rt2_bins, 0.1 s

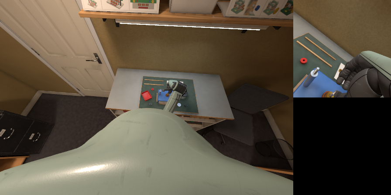R 579 -183 162, 0 0 -100, 100 -5 0, 15, tips 21 41 147, 30 76 149, 8 74 148, -13 49 77. Camera 95 2 915, 47 2 -88, 4 -100 0

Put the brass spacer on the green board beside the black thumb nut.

0 128 128 128 128 128 128 195 128 128 128 128 128 128 128 128 128 128 128 128
